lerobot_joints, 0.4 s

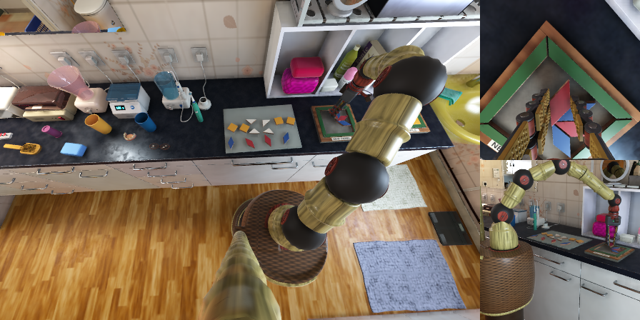R joints 25 33 25 67 0 54 -79, 667 -291 58, 0 0 -100, 81 -58 0, 31. Torso joints 247. Camera 35 193 812, 36 3 -93, 9 -100 0
{"j1.pos": 24.7, "j2.pos": 33.3, "j3.pos": 24.9, "j4.pos": 67.5, "j5.pos": 0.3, "j6.pos": 54.1, "j7.pos": -79.1, "grip.pos": 23, "t1.pos": 246.9}

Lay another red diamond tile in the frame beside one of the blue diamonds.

{"j1.pos": 24.7, "j2.pos": 34.0, "j3.pos": 25.3, "j4.pos": 67.4, "j5.pos": 0.3, "j6.pos": 53.2, "j7.pos": -79.1, "grip.pos": 20, "t1.pos": 246.9}
